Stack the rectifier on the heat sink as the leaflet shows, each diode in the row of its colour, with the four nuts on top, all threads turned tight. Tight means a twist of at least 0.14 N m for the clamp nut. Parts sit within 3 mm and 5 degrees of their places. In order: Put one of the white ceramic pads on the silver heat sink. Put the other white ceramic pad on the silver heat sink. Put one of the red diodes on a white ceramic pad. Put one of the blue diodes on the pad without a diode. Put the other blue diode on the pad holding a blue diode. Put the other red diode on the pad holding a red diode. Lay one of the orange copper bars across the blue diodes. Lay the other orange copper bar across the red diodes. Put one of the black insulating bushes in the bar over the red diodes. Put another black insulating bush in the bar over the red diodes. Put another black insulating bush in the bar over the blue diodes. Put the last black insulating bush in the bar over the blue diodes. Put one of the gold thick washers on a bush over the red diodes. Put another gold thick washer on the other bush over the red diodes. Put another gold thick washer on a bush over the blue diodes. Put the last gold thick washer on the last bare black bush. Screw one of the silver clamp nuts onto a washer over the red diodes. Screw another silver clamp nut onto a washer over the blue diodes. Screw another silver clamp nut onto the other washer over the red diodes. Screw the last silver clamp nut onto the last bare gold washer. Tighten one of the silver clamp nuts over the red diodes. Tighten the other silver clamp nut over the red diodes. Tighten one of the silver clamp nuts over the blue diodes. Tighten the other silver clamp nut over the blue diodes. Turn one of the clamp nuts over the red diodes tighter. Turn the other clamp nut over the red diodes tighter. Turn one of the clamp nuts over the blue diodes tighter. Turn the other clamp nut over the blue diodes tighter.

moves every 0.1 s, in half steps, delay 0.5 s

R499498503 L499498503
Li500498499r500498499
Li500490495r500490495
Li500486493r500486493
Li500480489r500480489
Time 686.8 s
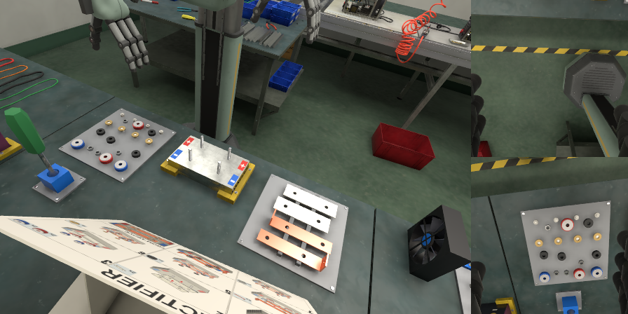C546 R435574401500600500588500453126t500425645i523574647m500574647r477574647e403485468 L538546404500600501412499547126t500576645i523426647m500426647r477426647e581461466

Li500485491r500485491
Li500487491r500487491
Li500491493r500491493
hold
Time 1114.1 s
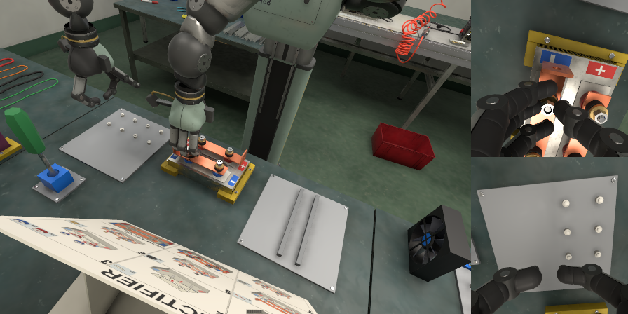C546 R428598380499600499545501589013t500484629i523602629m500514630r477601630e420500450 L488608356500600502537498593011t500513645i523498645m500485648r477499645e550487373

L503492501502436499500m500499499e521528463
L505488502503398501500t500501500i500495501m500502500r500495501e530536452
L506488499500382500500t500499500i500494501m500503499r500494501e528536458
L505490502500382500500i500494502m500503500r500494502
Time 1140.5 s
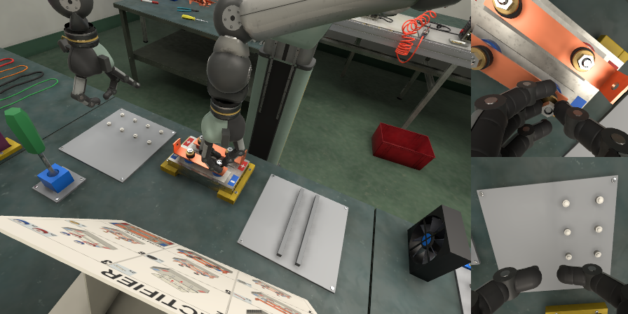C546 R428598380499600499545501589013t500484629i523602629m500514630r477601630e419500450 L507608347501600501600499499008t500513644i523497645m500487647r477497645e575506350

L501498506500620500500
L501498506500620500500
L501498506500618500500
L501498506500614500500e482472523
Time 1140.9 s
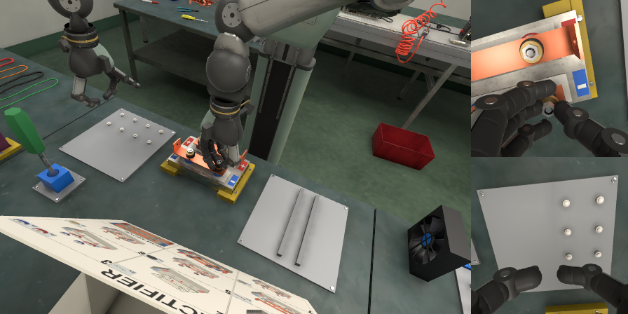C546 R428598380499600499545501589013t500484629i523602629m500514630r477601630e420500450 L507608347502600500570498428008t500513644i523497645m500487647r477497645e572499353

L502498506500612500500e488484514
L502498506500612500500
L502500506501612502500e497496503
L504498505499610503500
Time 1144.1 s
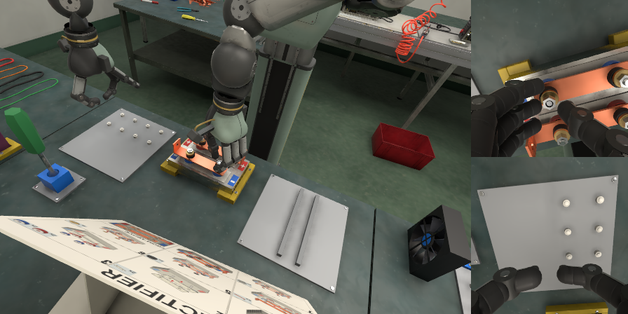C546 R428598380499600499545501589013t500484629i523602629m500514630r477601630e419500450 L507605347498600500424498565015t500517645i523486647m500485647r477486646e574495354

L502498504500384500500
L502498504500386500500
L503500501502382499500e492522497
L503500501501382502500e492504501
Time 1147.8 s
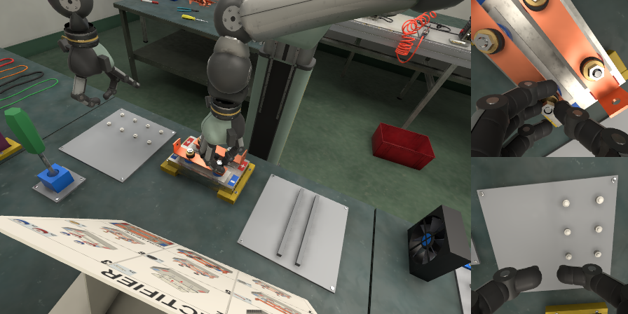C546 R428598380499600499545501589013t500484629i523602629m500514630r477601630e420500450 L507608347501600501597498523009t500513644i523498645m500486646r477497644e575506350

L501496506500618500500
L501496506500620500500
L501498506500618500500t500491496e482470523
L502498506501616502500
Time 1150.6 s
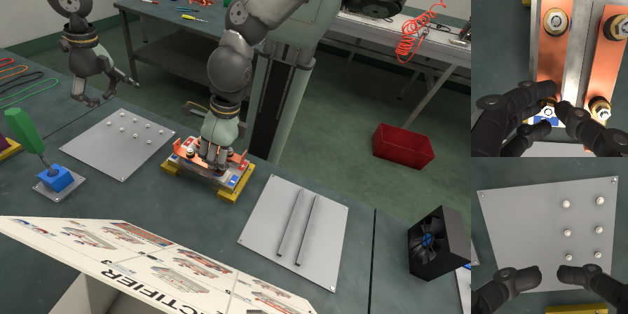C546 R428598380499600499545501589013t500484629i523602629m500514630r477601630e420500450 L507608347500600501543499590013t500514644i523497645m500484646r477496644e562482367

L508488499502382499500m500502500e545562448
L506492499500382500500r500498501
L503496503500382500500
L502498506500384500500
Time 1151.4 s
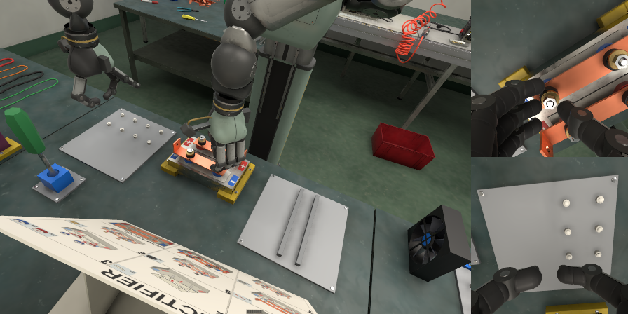C546 R428598380499600499545501589013t500484629i523602629m500514630r477601630e420500450 L507605346498600501454498589014t500517645i523486647m500485646r477486646e574493355

L501498502500386500500
L502498504498386501500e494522496
L503500503500384500500
L503498501500384500500e493516499
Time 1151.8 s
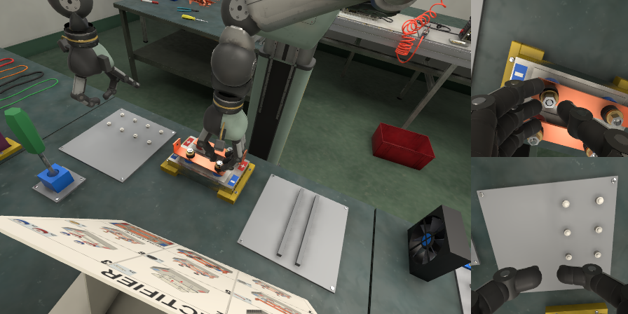C546 R428598380499600499545501589013t500484629i523602629m500514630r477601630e419500450 L507605347499600499400499508014t500517645i523486647m500485646r477485647e576500351

L503500501500382500500e492506501
L501498502500382500500e491496504
L501498502501382502500e493498503
L502498499501382502500e496500502
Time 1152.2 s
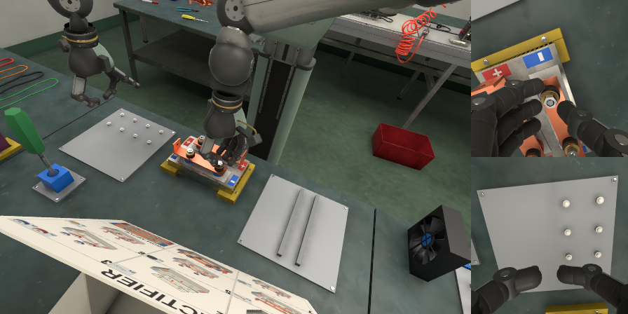C546 R428598380499600499545501589013t500484629i523602629m500514630r477601630e419500450 L507605347500600498422499437014t500517645i523486647m500485646r477485647e576505350

L502498499500380500500e496500502
L503498501500382500500e494506501
L503500501500384500500e497508499
L503500501501380502500e501510497
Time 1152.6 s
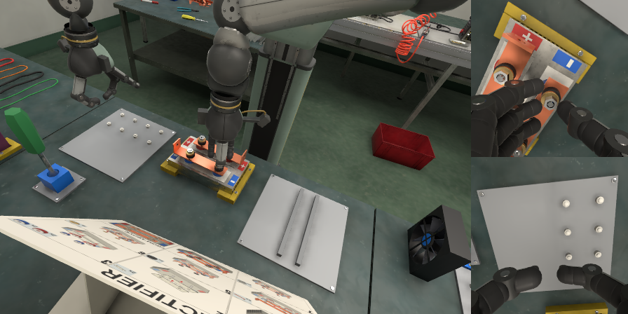C546 R428598380499600499545501589013t500484629i523602629m500514630r477601630e419500450 L507605347502600499512499401014t500517645i523486647m500485646r477485647e575507350

L503498501501382502500e504502498
L504498500500384500500
L504498498500382500500e501510497
L504510500501380502500e503512497
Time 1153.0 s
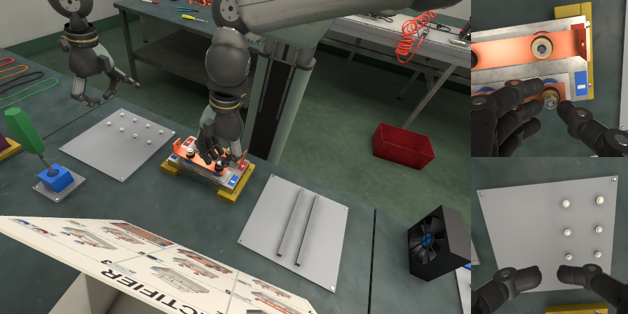C546 R428598380499600499545501589013t500484629i523602629m500514630r477601630e419500450 L507605347502600500585498447014t500517645i523485647m500485646r477485647e575507350

L503518501501388502500t500498500i500502500m500501500r500501500e504526494
L503514501500430500500t500495500i500505500m500505500r500505500
L504504500500474500500t500494500
Lt500499500i500505500m500499500r500505500
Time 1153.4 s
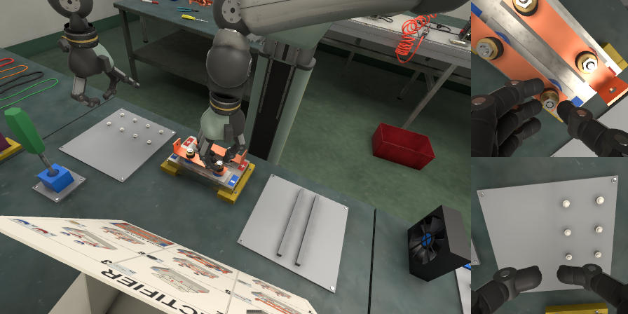C546 R428598380499600499545501589013t500484629i523602629m500514630r477601630e419500450 L507605347501600501594499533014t500517645i523485647m500485646r477485647e576508349

Lt500500499i500505500m500499499r500505500
Li500505500r500505500
Li500505500r500505500
Lt500495498i500501499m500502500r500501499
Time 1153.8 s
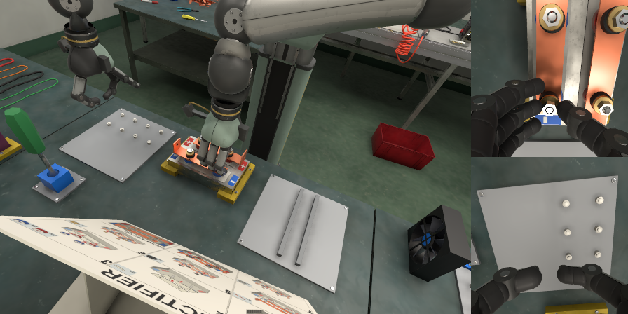C546 R428598380499600499545501589013t500484629i523602629m500514630r477601630e419500450 L507608347500600502548499587013t500516645i523486647m500485647r477485647e577512348

L503498501500506500500t500492498i500501499m500503500r500500499
L503498501500516500500i500500499
L503498501500552500500t500494498m500503499
L500498500500592500500t500493498m500505499r500501500e486478508
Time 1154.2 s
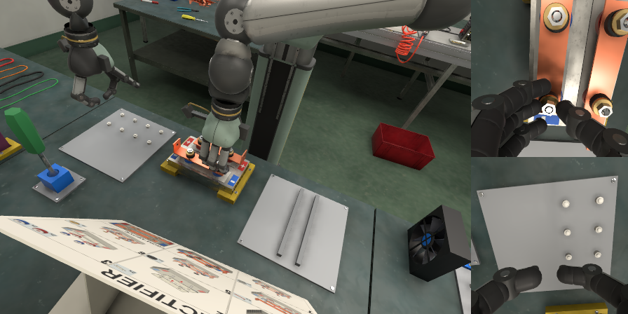C546 R428598380499600499545501589013t500484629i523602629m500514630r477601630e419500450 L507608347500600502544499590013t500516645i523493647m500485646r477492647e578512348

L500500500500614500500i500501499m500505498r500501499
L500498500498616501500t500492497m500506498r500502499
L499498503498618501500t500491496i500502499r500502499e484468513
L499498503500618500500t500490496m500506498
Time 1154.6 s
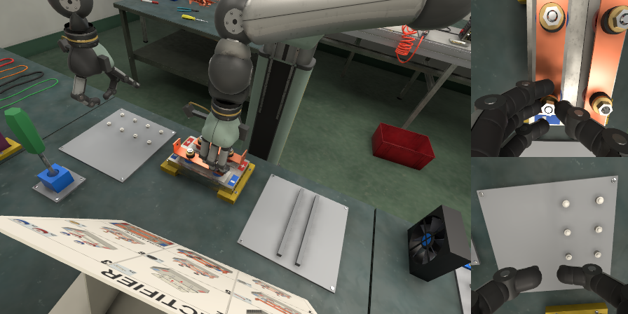C546 R428598380499600499545501589013t500484629i523602629m500514630r477601630e420500450 L507608347500600502547499588011t500514645i523495646m500485647r477494646e577512348

L499498503500616500500t500489496i500502500r500502500
L499498503501618502500m500507498e483470516
L498498505501616502500t500490496
L498498505500618500500
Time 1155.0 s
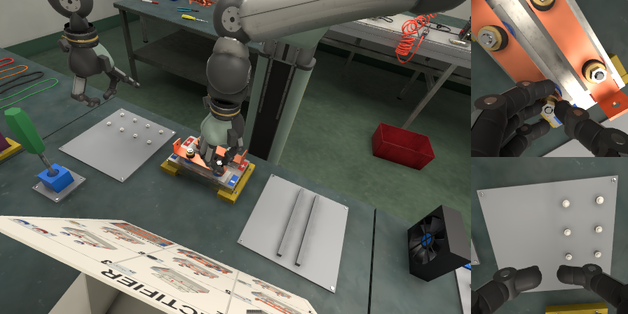C546 R428598380499600499545501589013t500484629i523602629m500514630r477601630e420500450 L507608347501600502592498539010t500513645i523496645m500486647r477495645e575507350

L499498507500618500500e481470521
L499498507500620500500
L501498508500620500500
L501498508500618500500e482470523
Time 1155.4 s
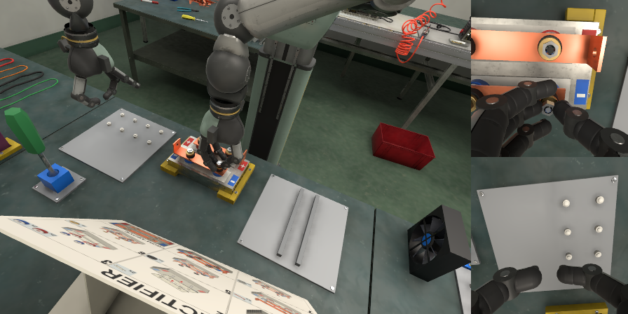C546 R428598380499600499545501589013t500484629i523602629m500514630r477601630e420500450 L508608346502600500582498443009t500512645i523498645m500486647r477497645e572499353

L503498507500616500500e487478516
L503498507500614500500e493488509
L504498505500612500500e498500501
L504498505500610500500
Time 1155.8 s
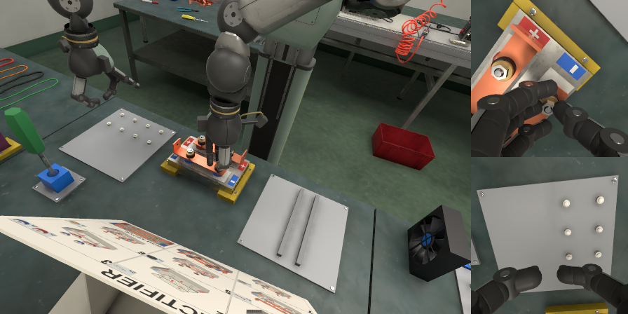C546 R428598380499600499545501589013t500484629i523602629m500514630r477601630e420500450 L507608346502600499507499400009t500513645i523498645m500486647r477497645e569492357

L504498505500610500500m500507497e498500501
L503498503500612500500t500490496i500501499m500508497r500501499
L505498502500612500500e498500501
L505498502500610500500t500489495m500506498e503504497
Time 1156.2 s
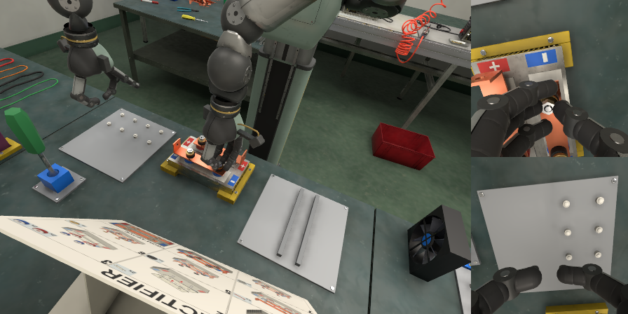C546 R428598380499600499545501589013t500484629i523602629m500514630r477601630e419500450 L507608346500600498435499424009t500513645i523498645m500486647r477497645e567487361

L504500500500610500500e499504498
L504500498500612500500e497504499
L504500498500612500500e500508496
L504500498499612503500
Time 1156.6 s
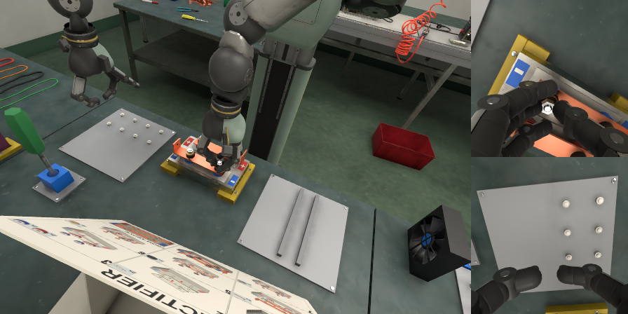C546 R428598380499600499545501589013t500484629i523602629m500514630r477601630e419500450 L507608347499600499400499498009t500512645i523498645m500486647r477497645e566486362

L501500497499612503500t500494498m500504499
L501500497500616500500t500499500m500501500
L499498503498598501500t500501500m500499500
L499498503498552501500i500499500r500499500
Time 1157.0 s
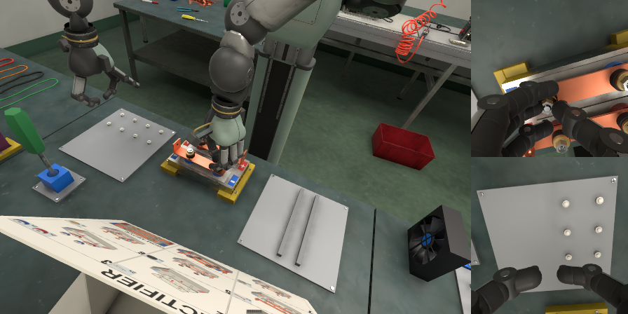C546 R428598380499600499545501589013t500484629i523602629m500514630r477601630e420500450 L507608347499600500432499573007t500511645i523499644m500486646r477498644e566486362

Lt500500499i500498500m500500499r500498500
Lt500501499i500497500m500499499r500497500
Lt500503499i500496500m500496500r500496500
Lm500497500
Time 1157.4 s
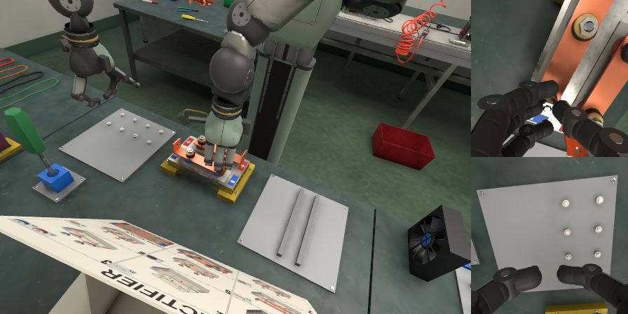C546 R429598380499600499545501589013t500484629i523602629m500514630r477601630e420500450 L507608347499600502510499599008t500512645i523499644m500486646r477498644e564483365

L503500501500496500500
L504496498502462499500t500501500i500493501m500501500r500493501
L504490498502414499500i500492502r500493502e537532458
L504486500501388502500i500492502m500502500r500493502e555554440
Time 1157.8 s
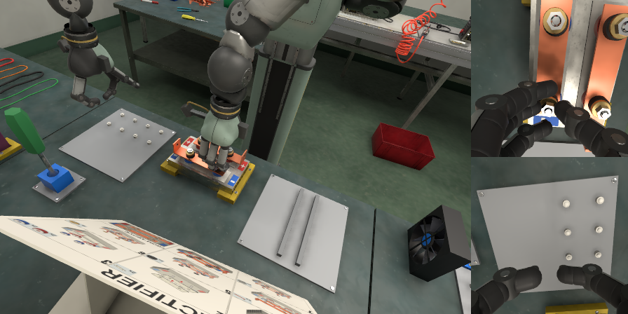C546 R428598380499600499545501589013t500484629i523602629m500514630r477601630e420500450 L507608347500600501543499590012t500514645i523498644m500484646r477497644e562482367

L506488499500382500500t500500501m500503501e550562444
L506492499500384500500i500497501m500502500r500497501
L503496503500384500500
L502498504500384500500m500501500
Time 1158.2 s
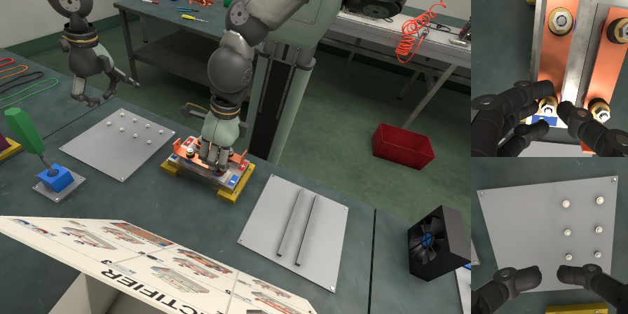C546 R428598380499600499545501589013t500484629i523602629m500514630r477601630e420500450 L507608347500600502532499595017t500516644i523494644m500482646r477493644e563482366

L503500503500384500500
L503500501500380500500
L503498501502384499500
L503498501502384499500e498524494
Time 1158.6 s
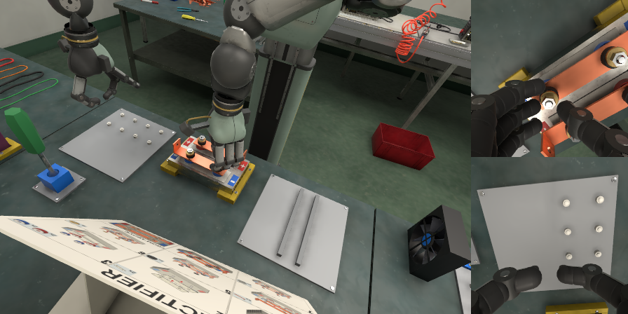C546 R429598380499600499545501589013t500484629i523602629m500514630r477601630e420500450 L507605346498600501448498585015t500517645i523486646m500484647r477486646e574493355

L503500501500384500500e495516498
L502498504500388500500
L502498504500382500500
L503500501500384500500e497516497
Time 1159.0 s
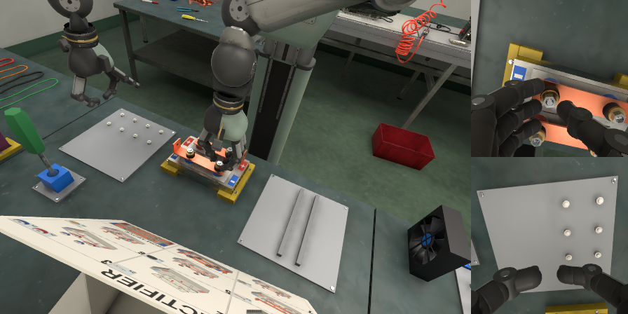C546 R428598380499600499545501589013t500484629i523602629m500514630r477601630e419500450 L507605347498600499401499513014t500517645i523486646m500485647r477485646e576500351

L503500501500380500500e492504501
L501498502500382500500e491496504
L501498502500384500500e493500503
L503498501500384500500e492506501
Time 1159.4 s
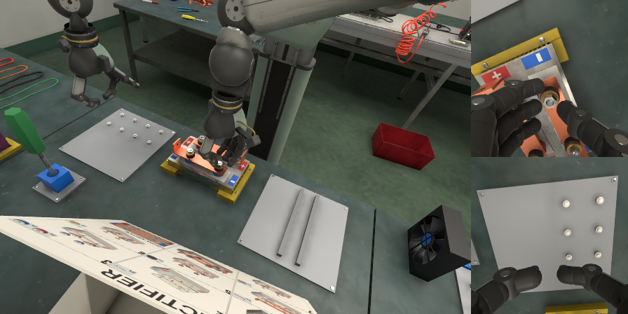C546 R428598380499600499545501589013t500484629i523602629m500514630r477601630e420500450 L507605347500600499427499432014t500516645i523486646m500485647r477485646e576505350

L503498501500384500500e496498502
L502498499501380502500e494506501
L502498499501382502500e500502500
L503500501500380500500
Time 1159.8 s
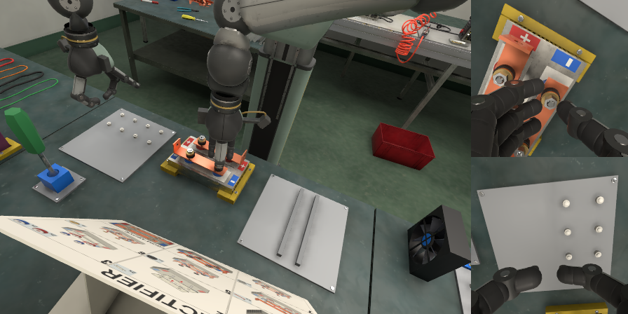C546 R428598380499600499545501589013t500484629i523602629m500514630r477601630e419500450 L507605347501600499508499400014t500516645i523486646m500485647r477485646e576506350

L503498501500382500500e497506499
L504500500501384502500
L504498500500384500500e503510497
L504506500500382500500e497510499
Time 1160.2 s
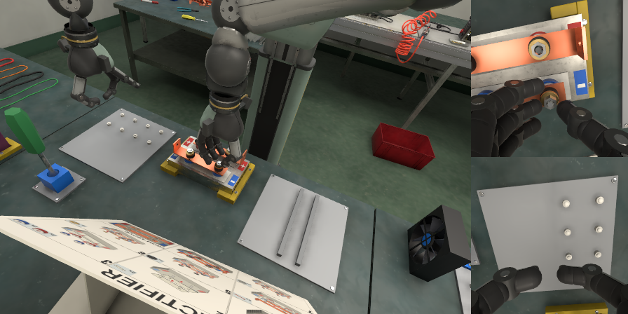C546 R428598380499600499545501589013t500484629i523602629m500514630r477601630e420500450 L507605347502600500575498434014t500516645i523486646m500485647r477485646e575507350

L503514501500386500500t500499500m500501500
L503516501501420502500t500495500i500503500m500505500r500504500e502528495
L503508501501466502500t500494500i500504500m500502500e497512499
Lt500499499i500504500m500500499r500505500
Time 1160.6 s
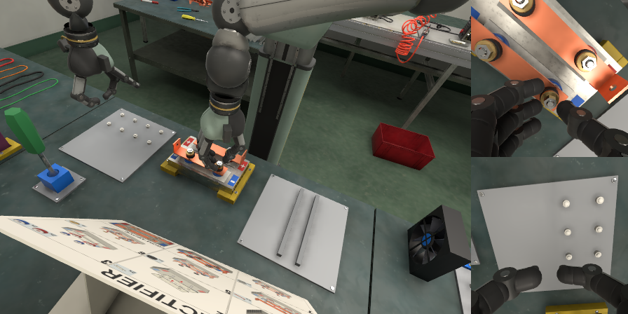C546 R428598380499600499545501589013t500484629i523602629m500514630r477601630e419500450 L507605347501600501596499529014t500516645i523486646m500485647r477485646e576508349

Lt500500499i500505500m500500499r500505500
Li500504500r500505500
Li500505500m500501500r500505500
Li500505500r500504500
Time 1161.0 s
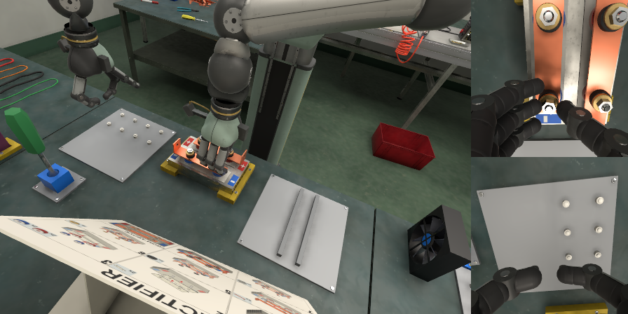C546 R428598380499600499545501589013t500484629i523602629m500514630r477601630e419500450 L507608347500600502547498588013t500516645i523486646m500485647r477486646e577512348

L503498501500504500500t500496498i500500499m500502499r500501499
L503498501500510500500t500492497i500501499m500504499r500501499
L503498501500542500500t500489496i500502498m500506498r500503498
L503498501498584501500
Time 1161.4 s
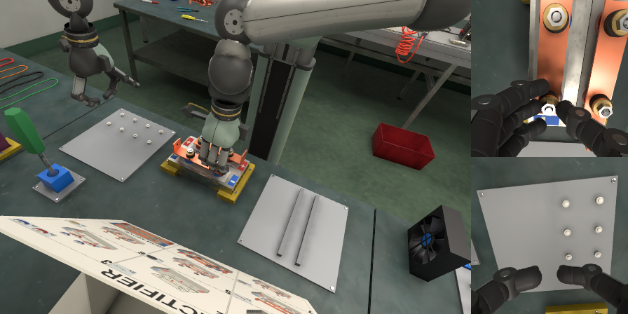C546 R428598380499600499545501589013t500484629i523602629m500514630r477601630e419500450 L507608347500600502544499590013t500515645i523491646m500485647r477491647e577512348

L500498500498608501500m500506498e485472511
L500498500500612500500m500507498
L500498500500616500500i500501500
L498498501500616500500e482468514
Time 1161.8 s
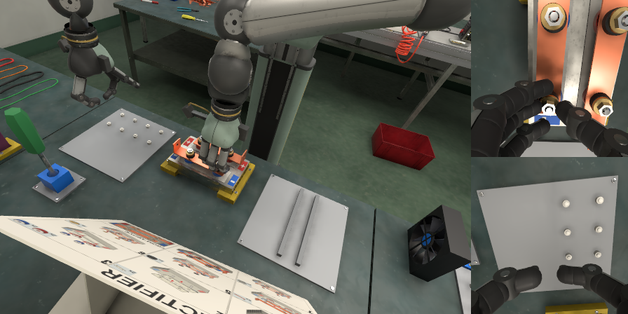C546 R428598380499600499545501589013t500484629i523602629m500514630r477601630e419500450 L507608347500600502546498589012t500515645i523494646m500485646r477495646e577512348

L499498503500616500500
L499498503501614502500
L498498505501614502500e484468518
L498498505498618501500
